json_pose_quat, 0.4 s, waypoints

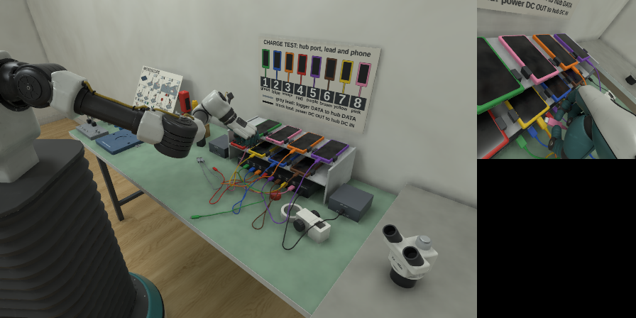R 346 -663 893, 16 -5 -99, -26 -97 1, 1, tips 15 34 106, 18 57 109, 6 45 63, -10 43 56, -22 42 51. Base. Camera -634 -709 1442, 85 8 -52, 7 -100 -4
{"arm": {"position": [0.346, -0.663, 0.893], "rotation": [0.015, 0.988, -0.129, 0.081], "gripper": 0.001, "thumb": [0.015, 0.034, 0.106], "index": [0.018, 0.057, 0.109], "middle": [0.006, 0.045, 0.063], "ring": [-0.010, 0.043, 0.056], "little": [-0.022, 0.042, 0.051]}, "base": [0.000, 0.000, 0.000]}

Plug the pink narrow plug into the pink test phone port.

{"arm": {"position": [0.336, -0.711, 0.912], "rotation": [0.032, 0.959, -0.266, 0.090], "gripper": 0.000, "thumb": [0.016, 0.043, 0.101], "index": [0.021, 0.046, 0.102], "ring": [-0.011, 0.043, 0.056], "little": [-0.021, 0.041, 0.051]}}
